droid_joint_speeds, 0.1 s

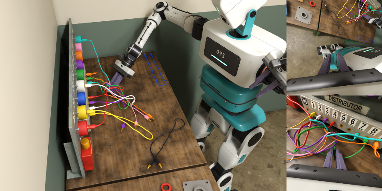R joints 92 87 -122 113 41 -24 49, 507 -411 26, 70 11 -71, 15 -99 0, 12. L joints 134 86 -69 138 154 -101 77, 164 221 339, 3 -41 -91, 4 -91 41, 28. Torso joints 384. Base. Camera 896 660 953, -37 -66 -65, -87 49 0

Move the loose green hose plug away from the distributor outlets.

[0.09, 0.26, 0.04, 0.13, 0.53, -0.05, -0.69, 1.00, 0.01, 0.00, 0.01, 0.00, 0.01, 0.00, 0.01, 0.78, 0.000, 0.000, 0.000, 0.00]
